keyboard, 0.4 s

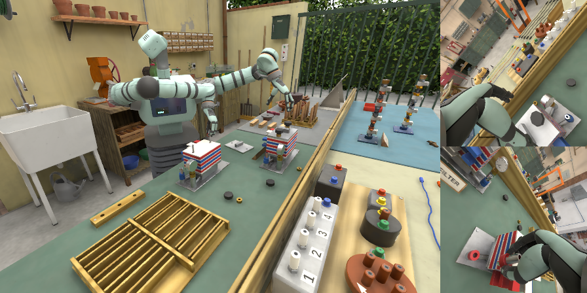R -65 379 933, -29 96 -6, 47 9 -88, 16, tips 13 26 104, 20 55 105, 5 53 105. L 248 245 892, -10 99 11, -78 -15 61, 81, tips 13 10 103, 18 -89 104, 3 -90 105. Base. Camera 537, -1 44 90, 100 3 0

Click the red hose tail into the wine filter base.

R> d6 f10 w3 e1 l1 x15
